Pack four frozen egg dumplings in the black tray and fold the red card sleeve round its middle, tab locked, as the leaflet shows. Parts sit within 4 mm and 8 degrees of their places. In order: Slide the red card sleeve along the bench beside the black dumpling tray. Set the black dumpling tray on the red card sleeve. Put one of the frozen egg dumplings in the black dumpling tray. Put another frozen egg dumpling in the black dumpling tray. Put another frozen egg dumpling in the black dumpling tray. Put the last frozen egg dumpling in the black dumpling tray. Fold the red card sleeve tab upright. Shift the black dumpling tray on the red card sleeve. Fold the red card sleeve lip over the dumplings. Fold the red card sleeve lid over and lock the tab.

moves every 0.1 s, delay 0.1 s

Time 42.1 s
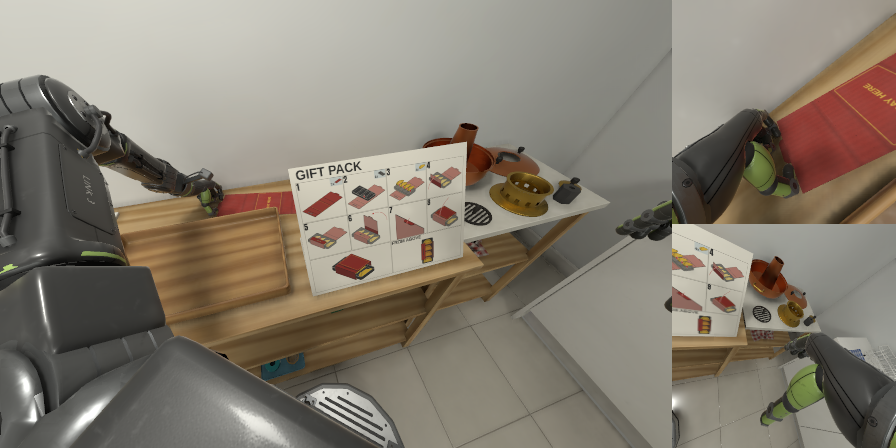C547 R598556289500600500539500592096t515488623i521606624m504606625r487607622l472604602e633545216 L401629391518598499508497400029t516484607i516424607m506457574r490460566l478461559e412527319 E523546

hold
Li499498501
Li500499501
L500501498498500500500
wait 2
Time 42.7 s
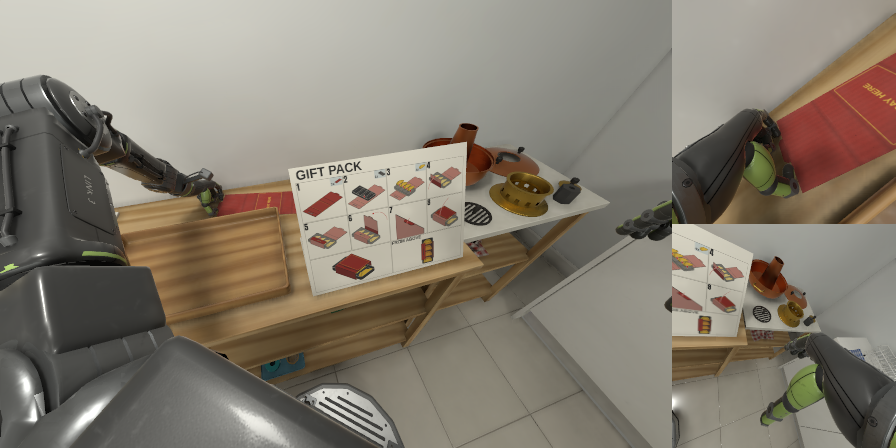C547 R598556289500600500539500592096t515488623i521606624m504606625r487607622l472604602e633545216 L401629391518598497508496400029t516484607i516422607m506457574r490460566l478461559e413527320 E523546

L501501498499500501500
hold
hold
Lt500498500i500503501
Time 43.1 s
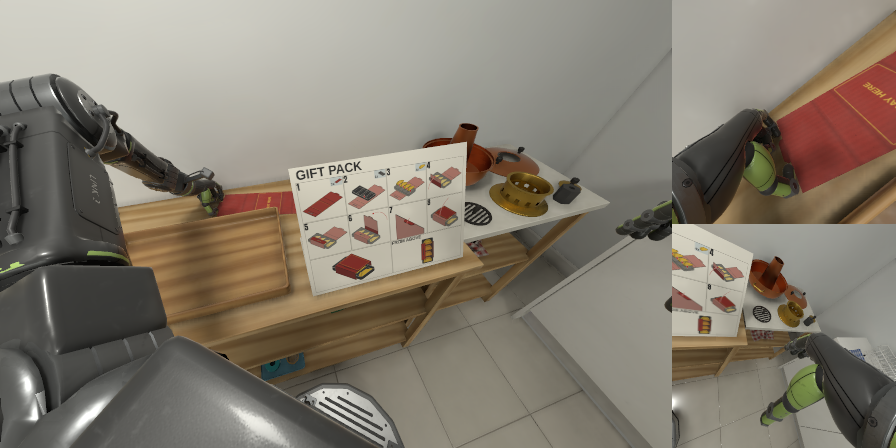C547 R598556289500600500539500592096t515488623i521606624m504606625r487607622l472604602e633545216 L401629391517598497508495400029t516484607i516422607m506457574r490460566l478461559e414527320 E523546

L500501498499500499500t501491500i501506501
Lt500497500i500503500m500500499r500500499
Lt500495499i500505499m500500497r500500497l501500497
Lt500497499i500504499
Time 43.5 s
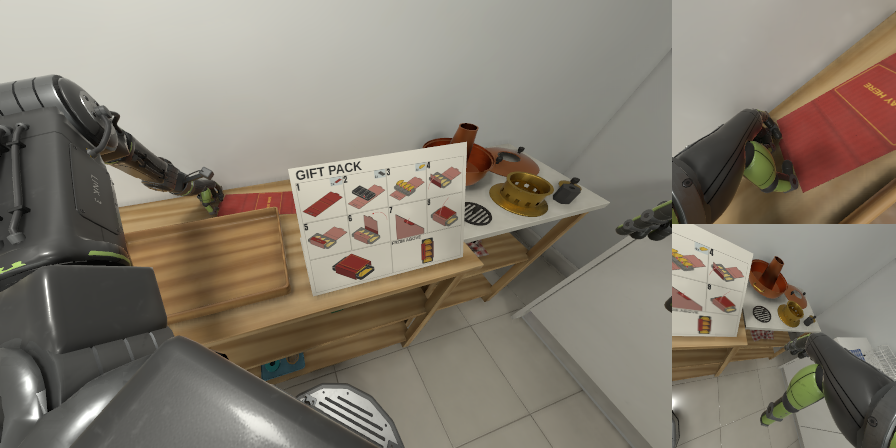C547 R598556289500600500539500592096t515488623i521606624m504606625r487607622l472604602e633545216 L401629391518598496508495400022t516479607i517426607m506456573r490460565l478461559e414527320 E523546

Lm500500497r500500497l501499497
Lm500500497r500500497l501499498
Lt501497499i501504500m500500497l501500498
Lt501496499m500500497r500500497l500500498
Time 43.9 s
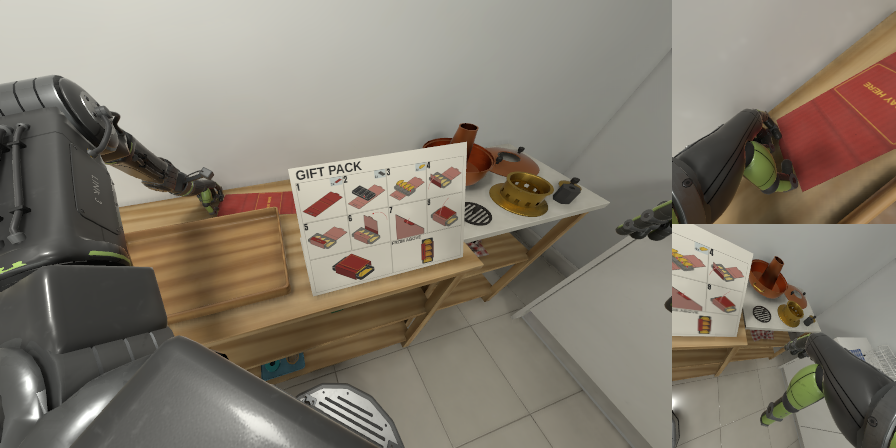C547 R598556289500600500539500592096t515488623i521606624m504606625r487607622l472604602e633545216 L401629391518598496508495400020t516477606i517428607m506456569r490460562l479460555e414527320 E523546

L500499498m500500497r500500497l500500498
L500498498m500500497l500500498
L500496498i500505499m500500497r500499497l500499498
L501493499m500500497
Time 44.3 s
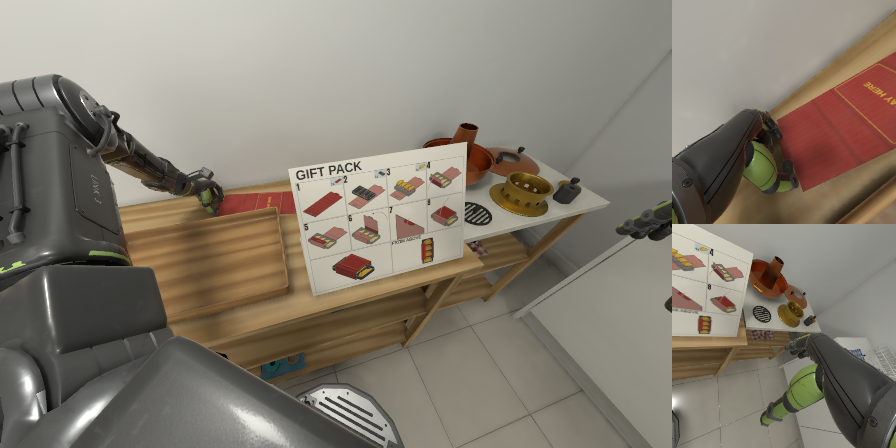C547 R598556289500600500539500592096t515488623i521606624m504606625r487607622l472604602e633545216 L401629390518598496508494400020t517477607i517428607m506456565r491460558l479460553e414527320 E523546

L501491499
L500490499t500495499m500499498r499499499l500499499
L500488499
L501486499
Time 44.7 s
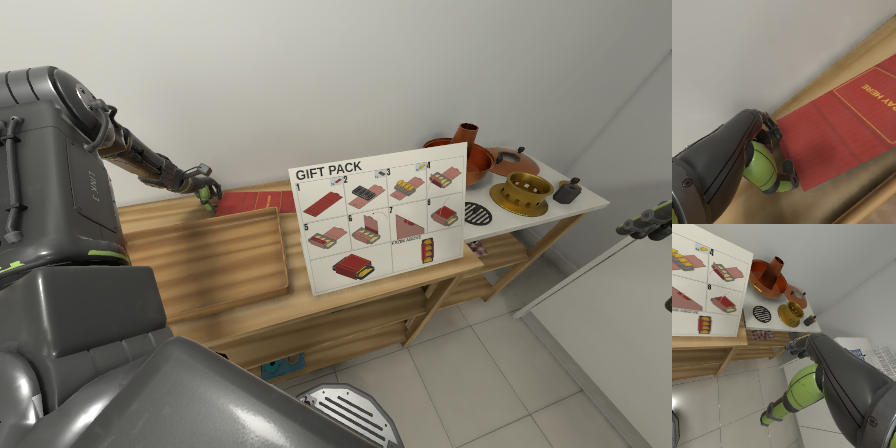C547 R598556289500600500539500592096t515488623i521606624m504606625r487607622l472604602e633545216 L401625391518598496508494400021t517478607i517428607m506456563r490458557l478458551e415524319 E523546

L502485499r500499499
L502485499
L502485498
L502489499
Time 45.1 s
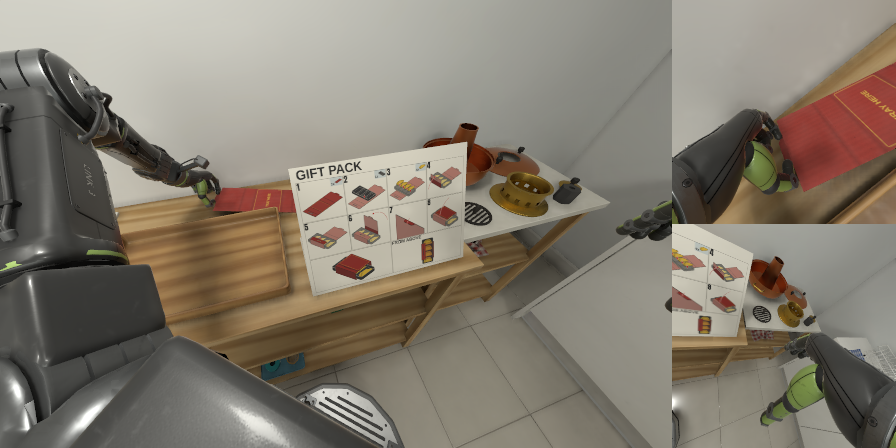C547 R598556289500600500539500592096t515488623i521606624m504606625r487607622l472604602e633545216 L402619390518598496508494400021t517478607i517428607m506455562r490458556l478458551e417520318 E523546

hold
hold
hold
hold
L500493498504500503500
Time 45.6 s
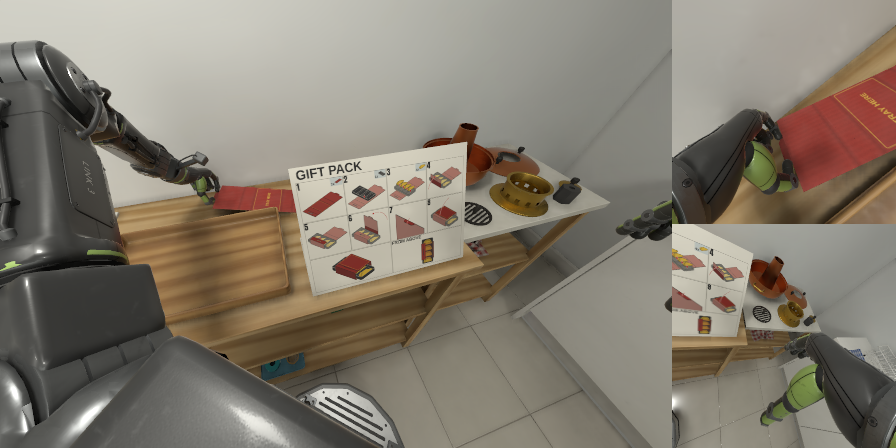C547 R598556289500600500539500592096t515488623i521606624m504606625r487607622l472604602e633545215 L402618391518598496508494401021t517478607i517428607m506455562r490458556l478458551e417519318 E523546

L500488498507500507500
L501482497508499511500
L501479497508499513500
L502477497509500513500
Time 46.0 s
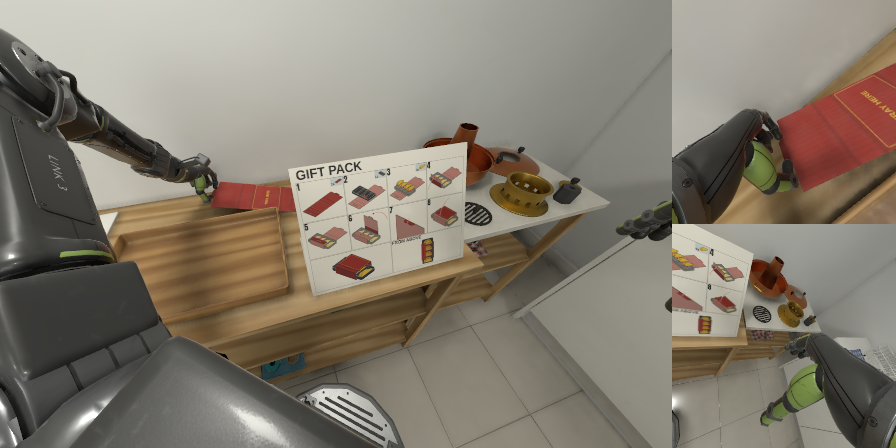C547 R598556288500600500539500592096t515488623i521606624m504606625r487607622l472604602e633545215 L402613391506600505509505401021t517478607i517428607m506455562r490458556l478458551e410513310 E523546

L501477497508500513500
L501478497508500513500
L501477498508501513500e484500482
L502476498504501513500e503488492
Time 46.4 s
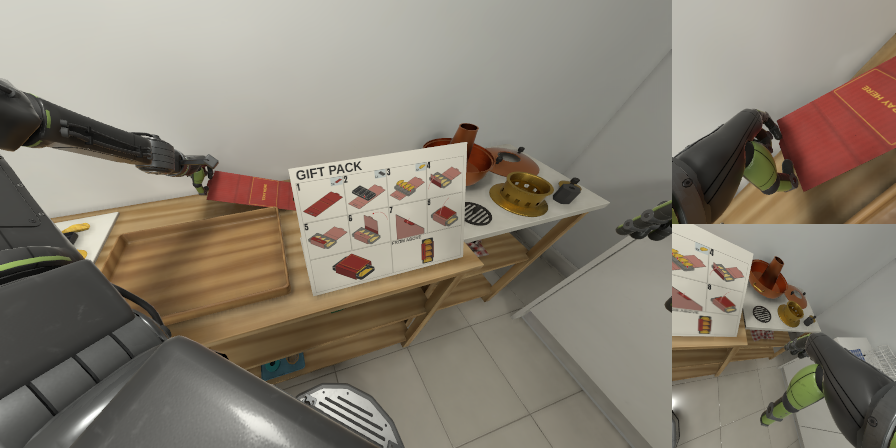C547 R598556289500600500539500592096t515488623i521606624m504606625r487607622l472604602e633545216 L402604390487598518506519402021t517478607i517428607m506455562r490458556l478458551e399513299 E523546

L503472498501500514500e520476501
L505472498499500514500e527472504
L504473499498500514500e527475503
L503475499496499514500t499495498e529478504
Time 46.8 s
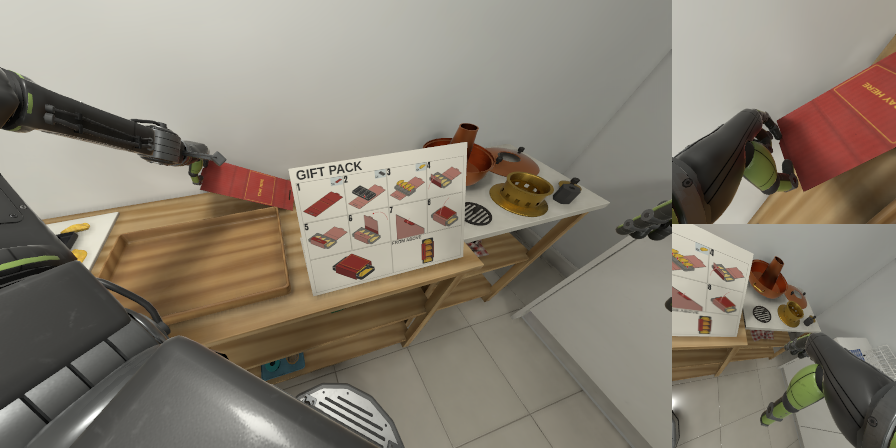C547 R598556289500600500539500592096t515488623i521606624m504606625r487607622l472604602e633545216 L402593390467593519501521402021t517478607i517428607m506455562r490458556l478458551e408503299 E523546

L503475499495498514500e532479505
L504475499495498514500e532481505
L504477499494497513500e528486504
L504478499494497513500e522491504
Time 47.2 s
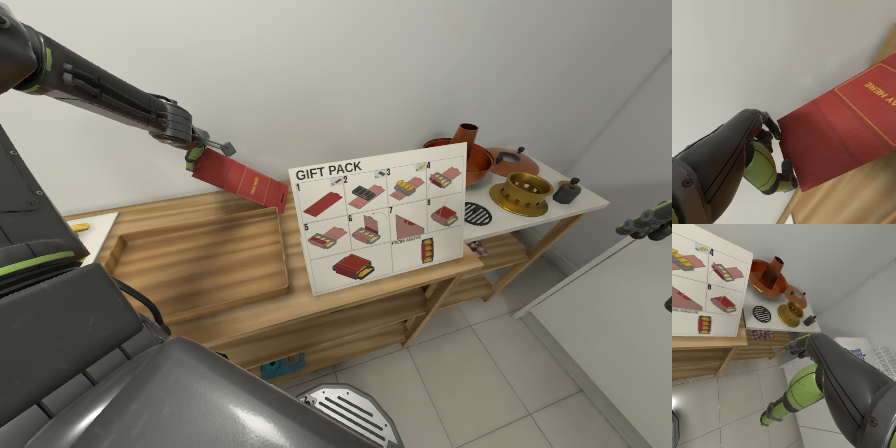C547 R598556289500600500539500592096t515488623i521606624m504606625r487607622l472604602e633545216 L402582390449585512500514401021t516477607i517428608m506455562r490458556l478458551e421495301 E523546

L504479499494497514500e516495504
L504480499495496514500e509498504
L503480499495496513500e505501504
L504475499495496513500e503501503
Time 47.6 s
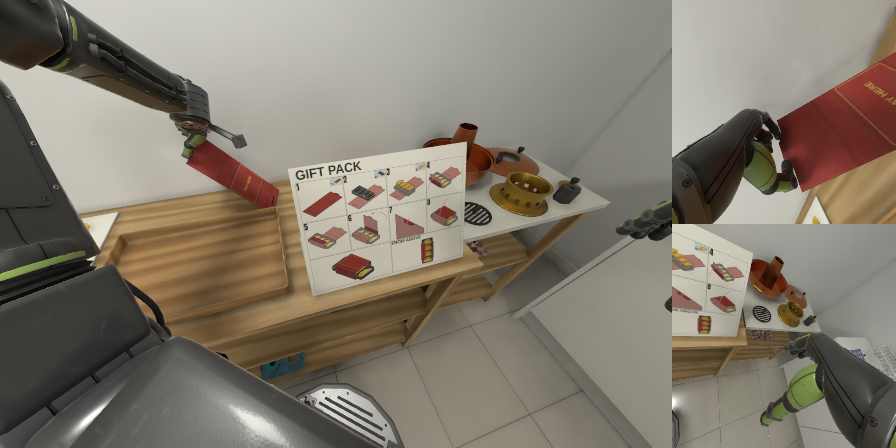C547 R598556289500600500539500592096t515488623i521606624m504606625r487607622l472604602e633545216 L403573390432573502503506400021t516477607i517428608m506455562r490458556l478458551e425494303 E523546

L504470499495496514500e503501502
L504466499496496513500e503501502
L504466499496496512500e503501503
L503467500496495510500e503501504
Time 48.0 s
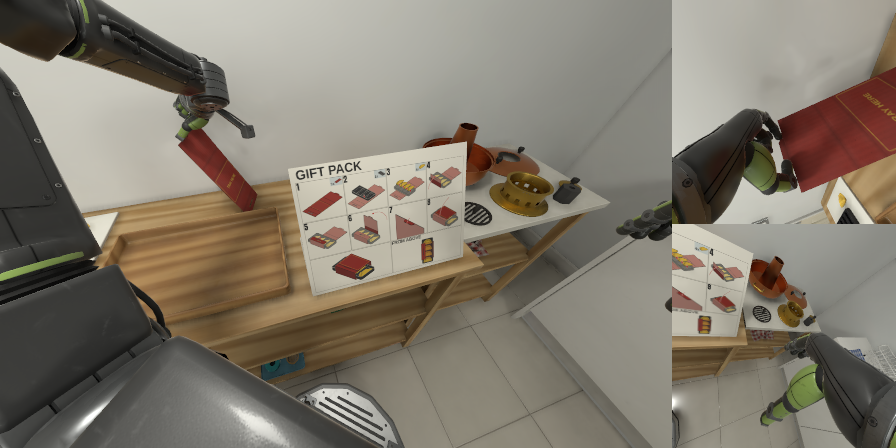C547 R598556289500600500539500592096t515488623i521606624m504606625r487607622l472604602e633544216 L404560390419559493508500400021t516477607i517428608m506455562r490458556l478458551e426494303 E523546

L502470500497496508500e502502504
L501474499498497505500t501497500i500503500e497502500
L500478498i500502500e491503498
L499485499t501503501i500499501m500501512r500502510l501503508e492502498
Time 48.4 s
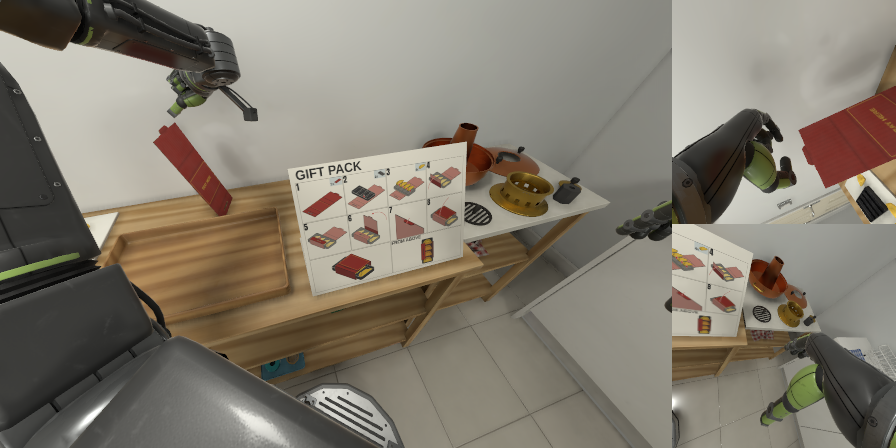C547 R598556288500600500539500592096t515488623i521606624m504606625r487607622l472604602e633545215 L405547390415550487513497401013t516472605i517434606m506455562r490458556l478458551e425495304 E523546

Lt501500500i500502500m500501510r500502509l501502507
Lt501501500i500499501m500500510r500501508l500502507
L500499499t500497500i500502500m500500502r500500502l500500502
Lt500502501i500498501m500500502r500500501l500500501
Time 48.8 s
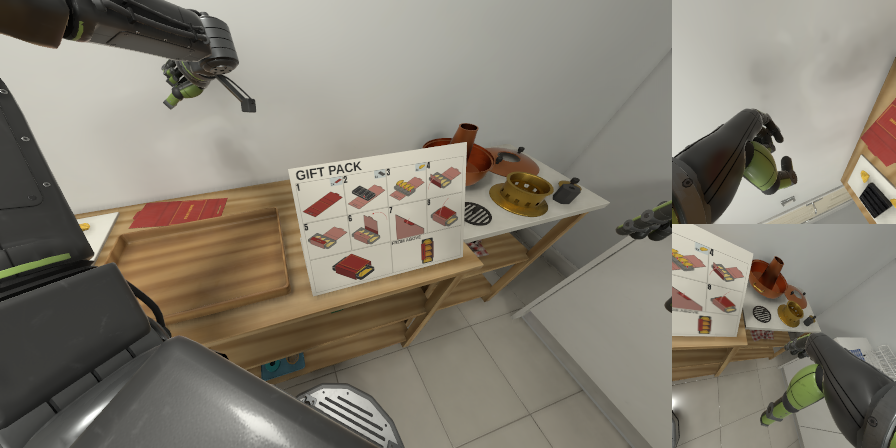C547 R598556289500600500539500592096t515488623i521606624m504606625r487607622l472604602e633545216 L405545390415550487513497401012t517473606i518434607m506456573r490459565l479461559e424495304 E523546

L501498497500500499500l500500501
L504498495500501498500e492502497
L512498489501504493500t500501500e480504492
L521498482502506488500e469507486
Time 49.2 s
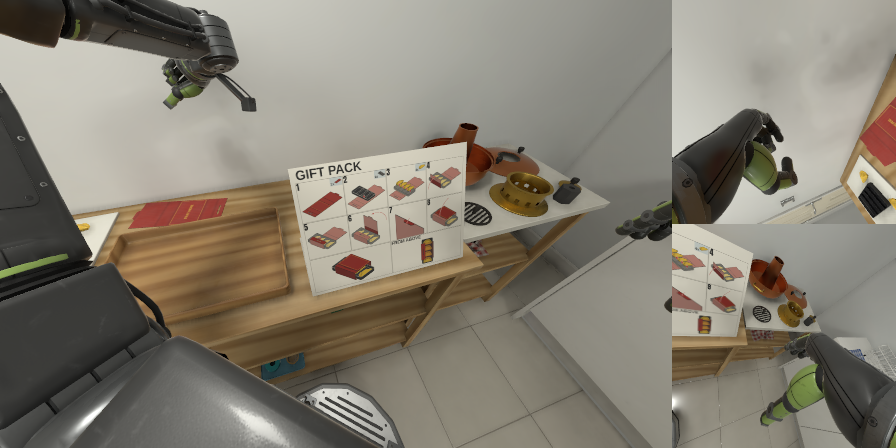C547 R598556288500600500539500592096t515488623i521606624m504606625r487607622l472604602e633545215 L407545388416552488512496401015t517474607i518433608m506457574r490460566l478461560e420496302 E523546

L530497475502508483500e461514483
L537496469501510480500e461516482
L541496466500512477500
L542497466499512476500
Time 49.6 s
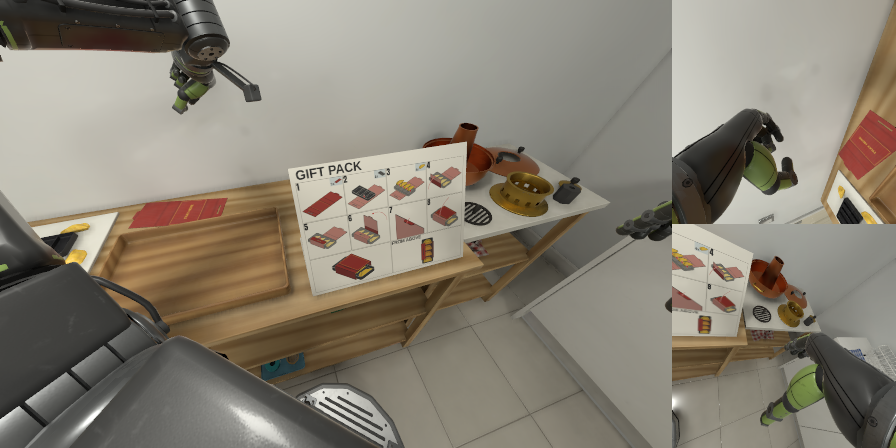C547 R598556289500600500539500592096t515488623i521606624m504606625r487607622l472604602e633545216 L421545378431573500498498400015t517474607i518432608m506457574r490460566l478461560e404501294 E523546

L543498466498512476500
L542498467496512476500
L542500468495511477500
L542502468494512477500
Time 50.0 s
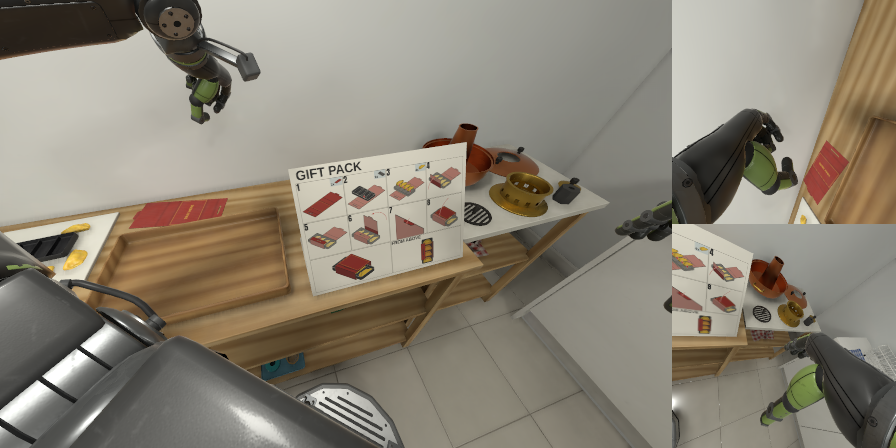C547 R598556289500600500539500592096t515488623i521606624m504606625r487607622l472604602e633545216 L441545365461592507479499402015t517474607i518432608m506457574r490460566l478461560e395508289 E523546

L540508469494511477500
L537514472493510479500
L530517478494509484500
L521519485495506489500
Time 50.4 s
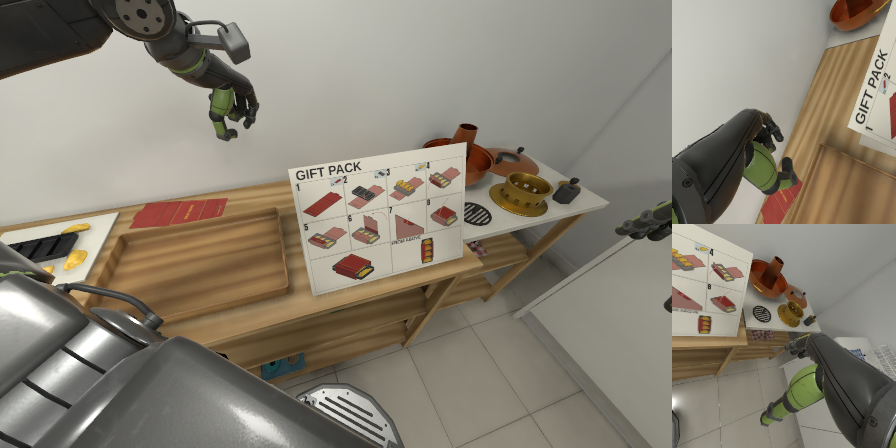C547 R598556289500600500539500592096t515488623i521606624m504606625r487607622l472604602e633545216 L457548353489599504466500406015t517474607i518432608m506457574r490460566l478461560e390515288 E523546

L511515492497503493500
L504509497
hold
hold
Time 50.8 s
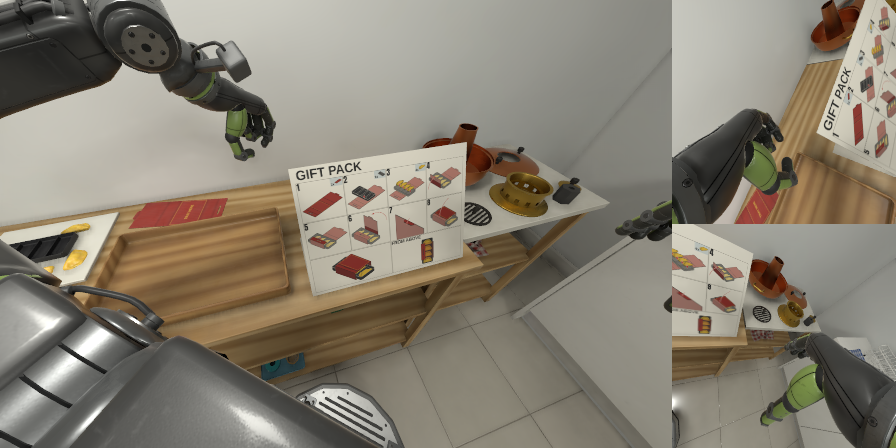C547 R598556289500600500539500592096t515488623i521606624m504606625r487607622l472604602e633545216 L463555349500600500460500408015t517474607i518432608m506457574r490460566l478461560e388521289 E523546

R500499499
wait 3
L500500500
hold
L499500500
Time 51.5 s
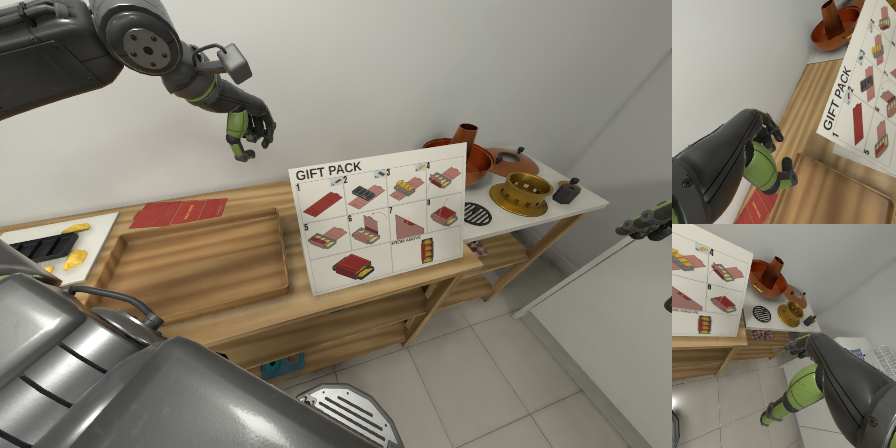C547 R598556289500600500539500592096t515488623i521606624m504606625r487607622l472604602e633545216 L463555349500600500460500408015t517474607i518432608m506457574r490460566l478461560e388521289 E523546

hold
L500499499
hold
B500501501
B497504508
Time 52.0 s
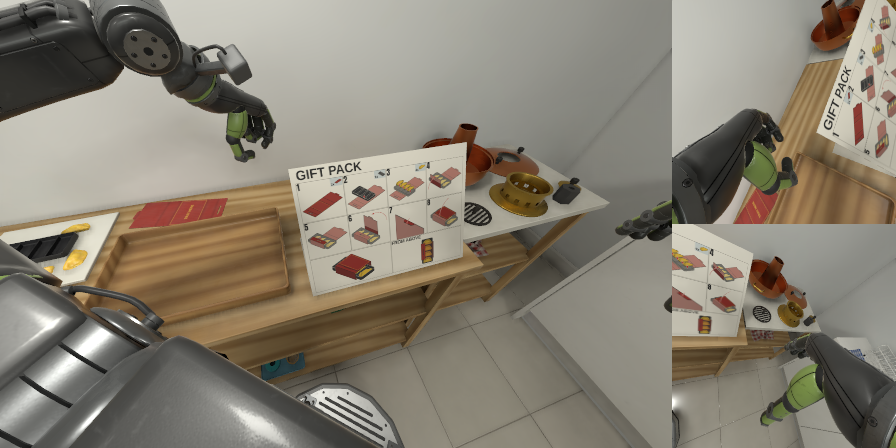C547 R598556289500600500539500592096t515488623i521606624m504606625r487607622l472604602e633545216 L463555349500600500460500408015t517474607i518432608m506457574r490460566l478461560e388521290 E523546

B493509520
B489515533
B485520544
B481525554
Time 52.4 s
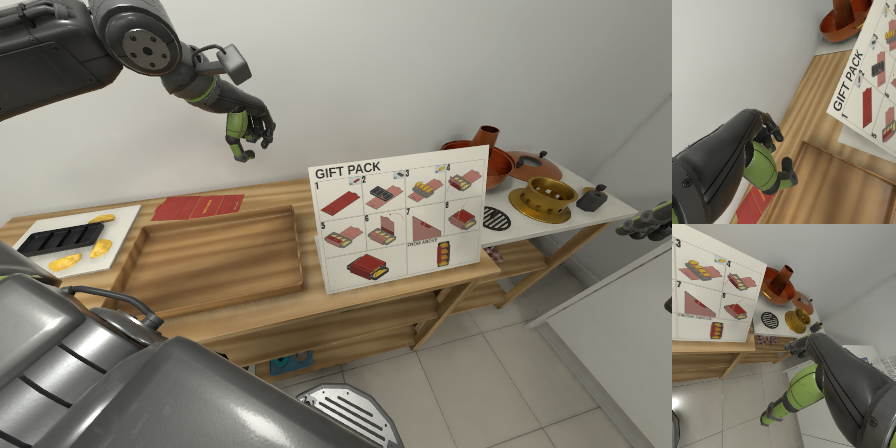C547 R597556288499600500539500592096t515488623i521606624m504606625r487607622l472604602e632545216 L463555349500600500460500408015t517474607i518432608m506457574r490460566l478461560e387521289 E523546

B478528562
B476531569
B474533574
B472534577
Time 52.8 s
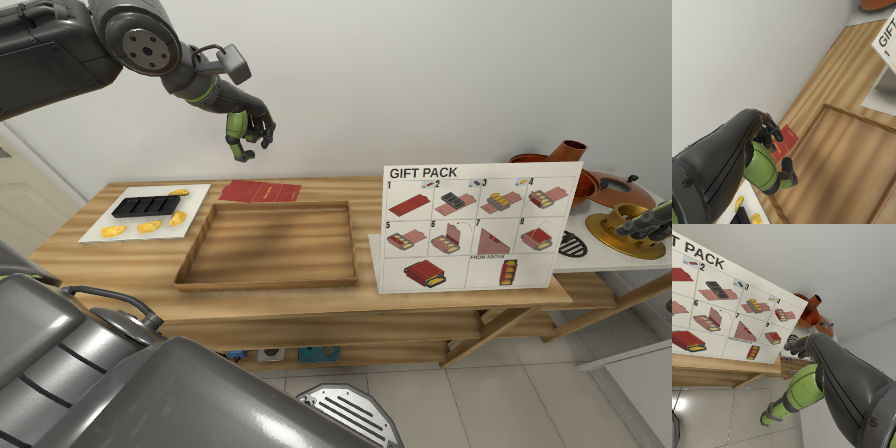C547 R598556288500600500539500592096t515488623i521606624m504606625r487607622l472604602e633545215 L463555349500600500460500408015t517474607i518432608m506457574r490460566l478461560e388521289 E523546

B472535577
B473534576
B474532572
B476530567
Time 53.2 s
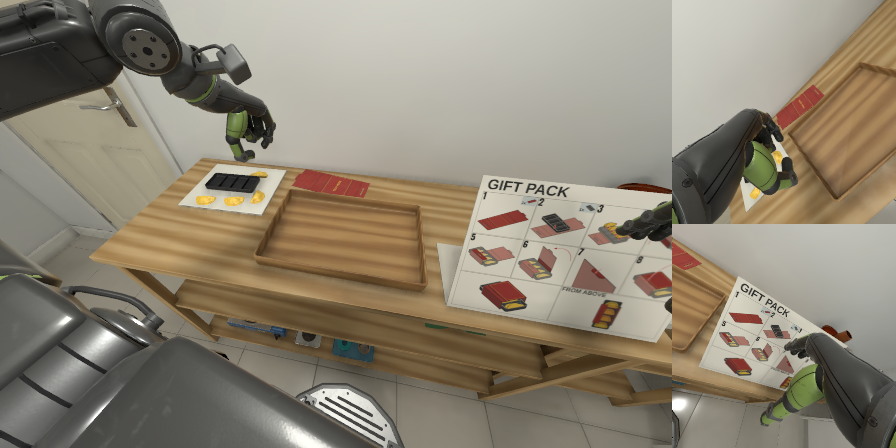C547 R598556289500600500539500592096t515488623i521606624m504606625r487607622l472604602e633545215 L463555349500600500460500408015t517474607i518432608m506457574r490460566l478461560e388521289 E523546

B480526558
B483523550
B486518539
B491512527
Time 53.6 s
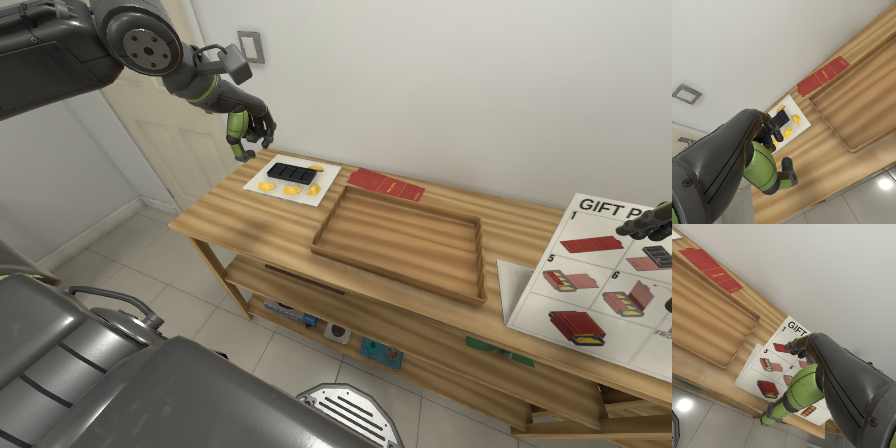C547 R598556289500600500539500592096t515488623i521606624m504606625r487607622l472604602e634545216 L464555349500600500460500408015t517474607i518432608m506457574r490460566l478461560e389521289 E523546

B495506515
B500503507
B504506510
B507511522
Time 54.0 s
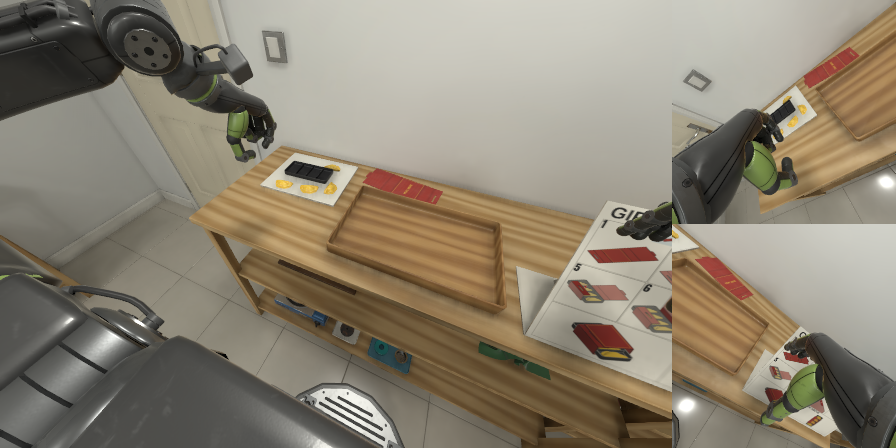C547 R598556289499600500539500592096t515488623i521606624m504606625r487607622l472604602e632545216 L463555349500600501460500408015t517474607i518432608m506457574r490460566l478461560e388521290 E523546

B510518536
B513524547
B515529557
B517532565
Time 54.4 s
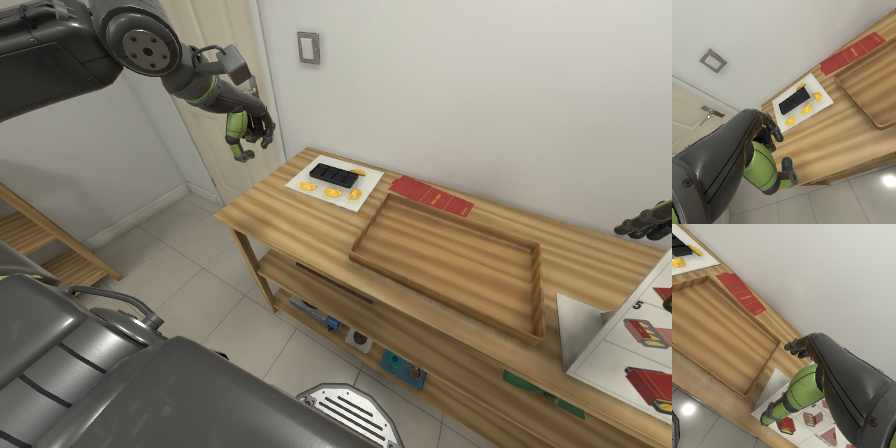C547 R597556289500600500539500592096t515488623i521606624m504606625r487607622l472604602e632545216 L463555350500600500460500408015t517474607i518432608m506457574r490460566l478461560e387521290 E523546

B519536572
B520538575
B520539576
B520538576
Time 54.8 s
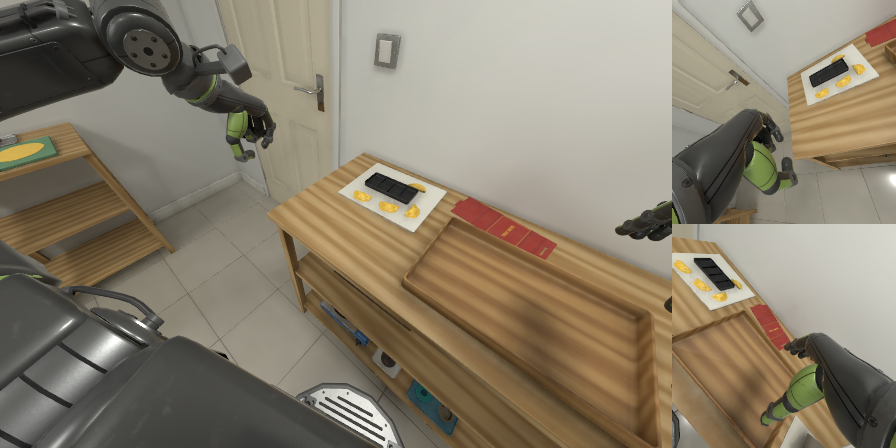C547 R598556289499600500539500592096t515488623i521606624m504606625r487607622l472604602e632545215 L463555349500600500460500408015t517474607i518432608m506457574r490460566l478461560e388521289 E523546

B519537575
B518535569
B517532564
B514527554
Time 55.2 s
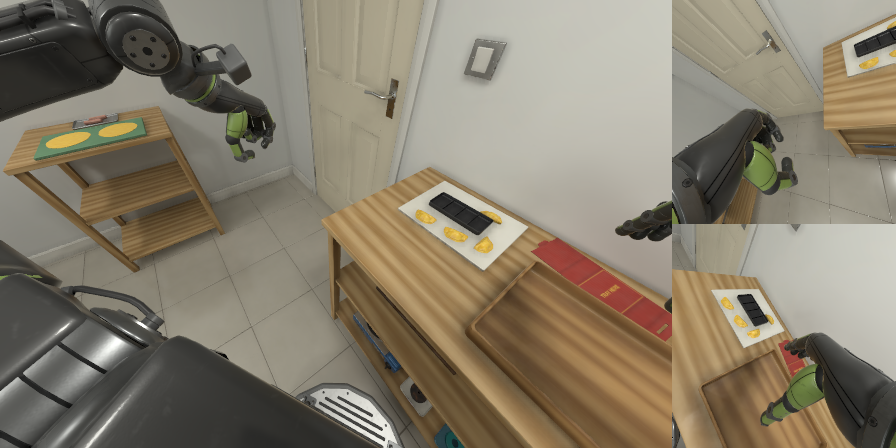C547 R598556288500600500539500592096t515488623i521606624m504606625r487607622l472604602e633545215 L463555349500600500460500408015t517474607i518432608m506457574r490460566l478461560e388521289 E523546

B512522544
B509517533
B506510521
hold
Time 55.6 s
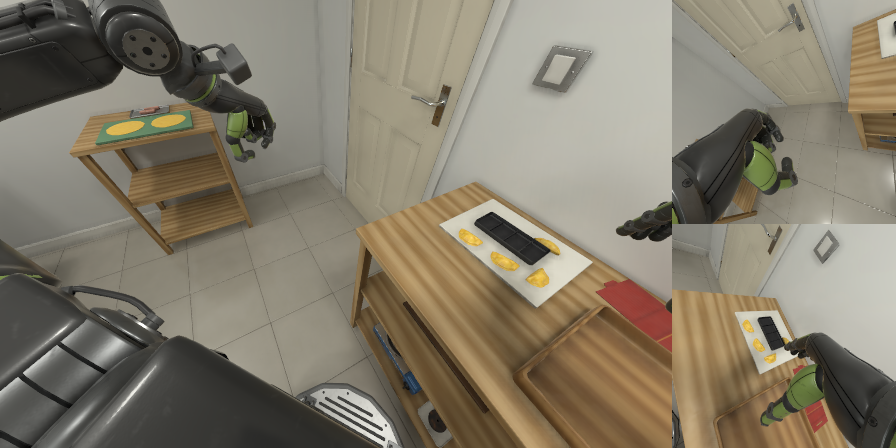C547 R598556288500600500539500592096t515488623i521606624m504606625r487607622l472604602e634545215 L463555349500600500460500408015t517474607i518432608m506457574r490460566l478461560e389521289 E523546

hold
hold
hold
hold
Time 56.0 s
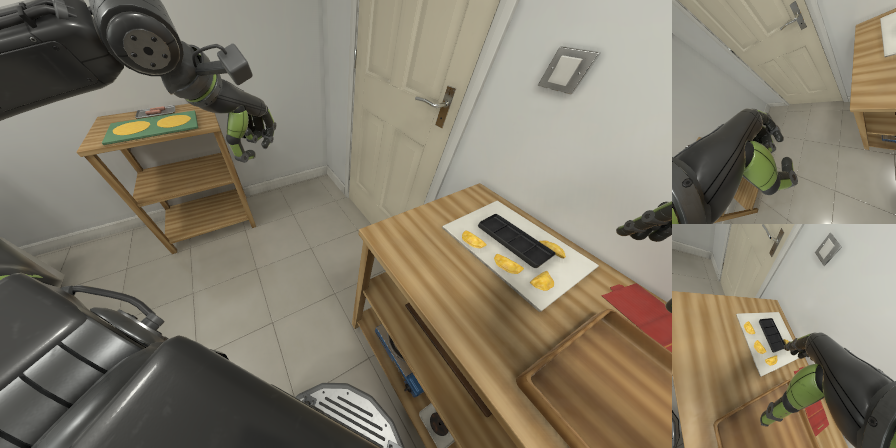C547 R598556289500600500539500592096t515488623i521606624m504606625r487607622l472604602e632545216 L463555349500600500460500408015t517474607i518432608m506457574r490460566l478461560e388521290 E523546

hold
hold
hold
hold
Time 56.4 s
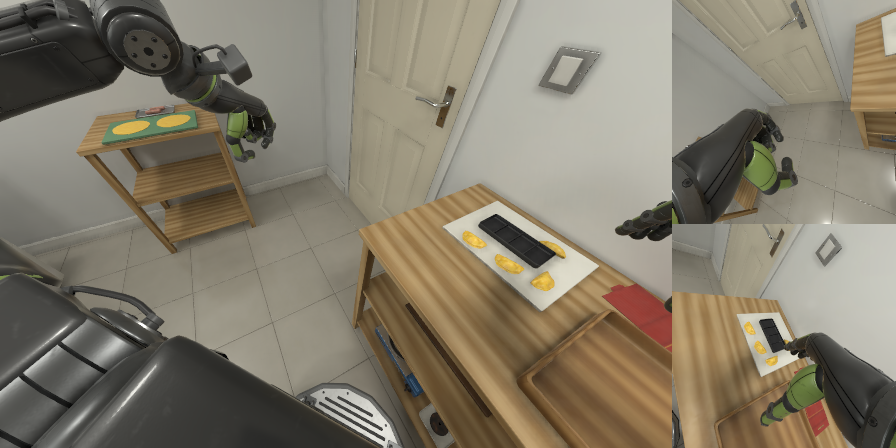C547 R598556289500600500539500592096t515488623i521606624m504606625r487607622l472604602e633545216 L463555349500600500460500408015t517474607i518432608m506457574r490460566l478461560e388521289 E523546

E492501
E468503
E436506
E405509
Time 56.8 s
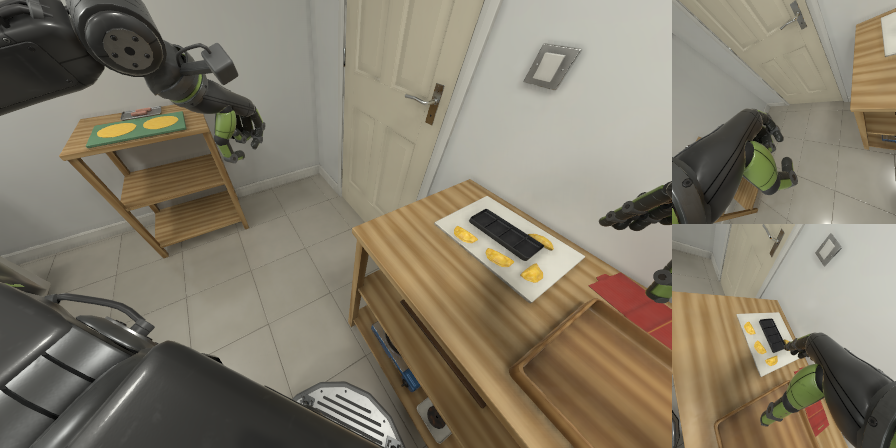C547 R591556299500600500528500596096t515488623i521606624m504606625r487607622l472604602e634544230 L450555345500600500470500404015t517474607i518432608m506457574r490460566l478461560e382521277 E517547

E389510
E391510
E412508
E446505
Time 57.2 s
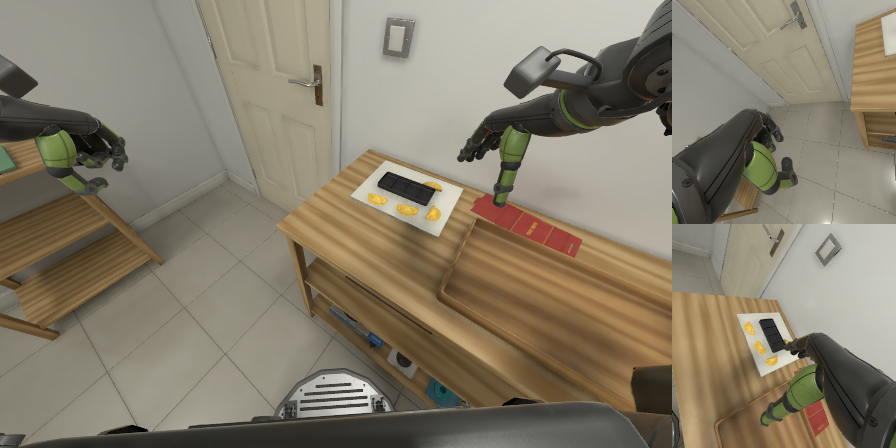C550 R551555332500600500484500599096t515488623i521606624m504606625r487607622l472604602e620544289 L405554311500600500515500401015t517474607i518432608m506457574r490460566l478461560e373520220 E491549

hold
hold
hold
hold
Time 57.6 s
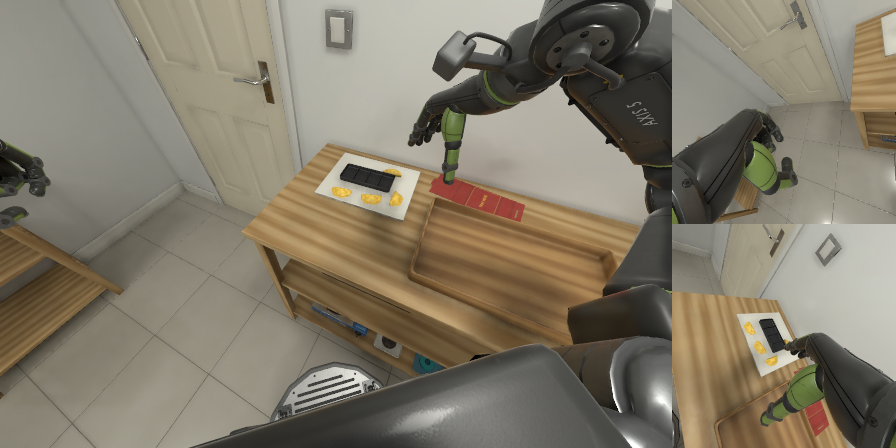C550 R542555336500600500475500597096t515488623i521606624m504606625r487607622l472604602e614543299 L398554302500600500524500403015t517474607i518432608m506457574r490460566l478461560e375519209 E486550

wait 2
Rt501500500i500501500
Rt520512503i501507497m500504500r500501500
Rt550542495i502517492m500514497r499509497l499502499
Rt559572477i504532479m500534488r498516493l495508495
Rt535589458i505530478m500534485r496530483l491514489
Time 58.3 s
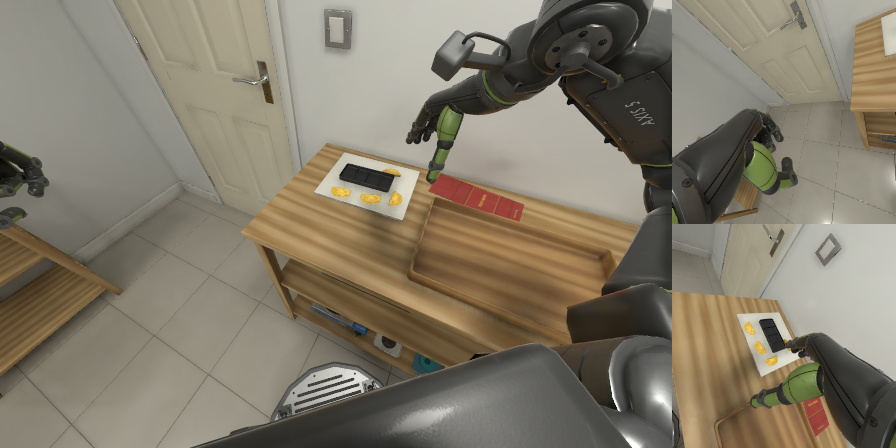C550 R542555336500600500475500597083t563523620i523621617m504622622r487615619l470607601e614543299 L398554302500600500524500403015t517474607i518432608m506457574r490460566l478461560e375519209 E486550

Rt495579455m501529482l490515486
Ri502509491r497520484l493510490
Rt483521487m500508492l496506493
Rt492505499i501500500m500492507r499502498l499502497
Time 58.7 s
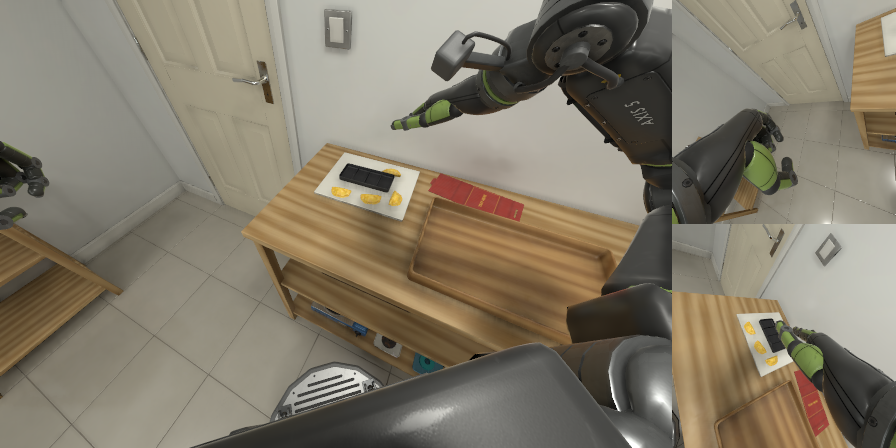C550 R542555336500600500475500597029t560601576i526639603m505651605r483643600l461621588e614543299 L398554302500600500524500403015t517474607i518432608m506457574r490460566l478461560e375519209 E486550

Rt495493510i502489509m500447523r501469518l501489508
Rt488485516i502478515m501400501r505415512l507449518
Rt479480515i502481513m501402453r507399470l515420492
Rt481484509i501487507m500442441r506430442l515432462
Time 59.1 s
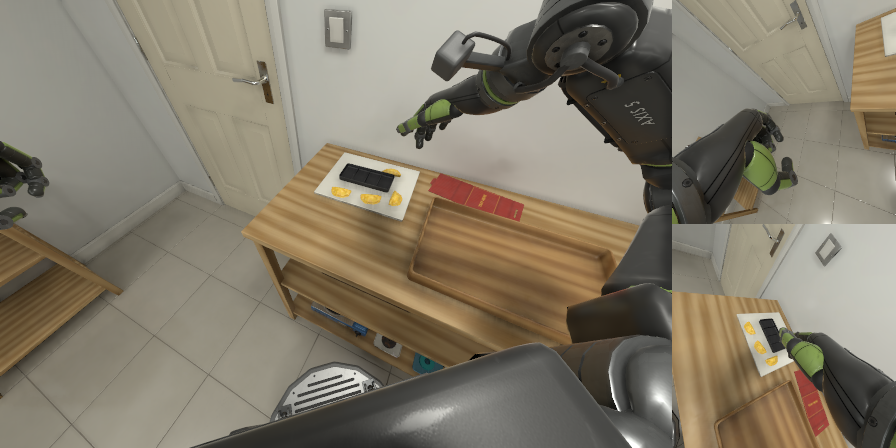C550 R542555336500600500475500597000t547588591i528617619m505553608r487562612l465571604e614543299 L398554302500600500524500403015t517474607i518432608m506457574r490460566l478461560e375519209 E486550

Rt487490503r503475450l513467453
Rt495497500i501499500l506495473
Rt498498502i501501499m500501494r500500494l501500492
Rt499498501r500501496l500500495
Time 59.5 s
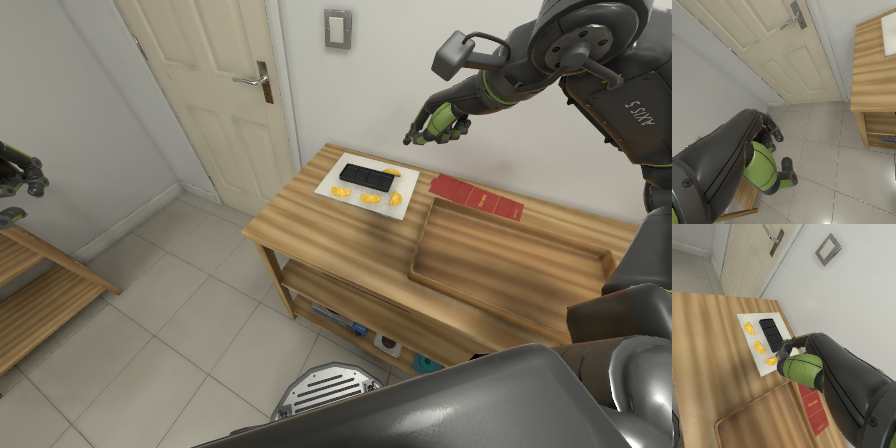C550 R542555336500600500475500597000t534580594i529608623m506539567r490537562l478537558e614543299 L398554302500600500524500403015t517474607i518432608m506457574r490460566l478461560e375519209 E486550

R499500499499500501500t499498500i500503498
R496501498498500504500i500503498l500500498
R491502497497501507500l500500499
R486503496495502511500
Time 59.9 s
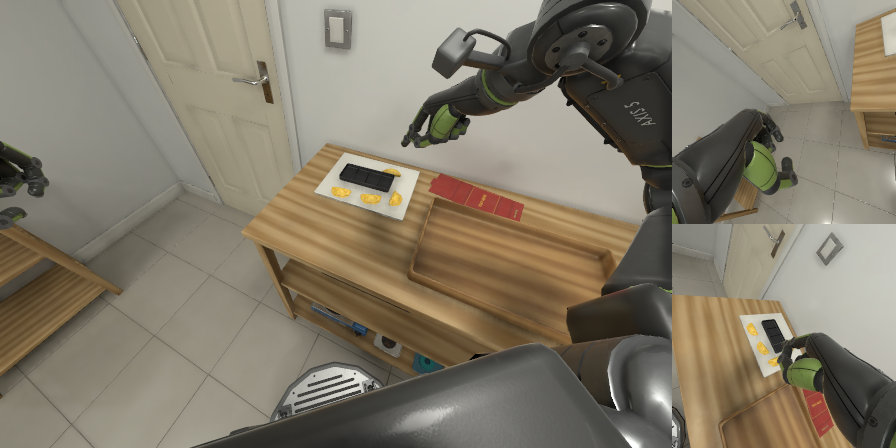C550 R540555335495600497475502597000t533578594i528607624m505540564r490538559l478537555e614544299 L398554302500600500524500403015t517474607i518432608m506457574r490460566l478461560e375519209 E486550

R481503494493502515500
R478502492490503518500
R475500491487504521500
R472498489484506525500
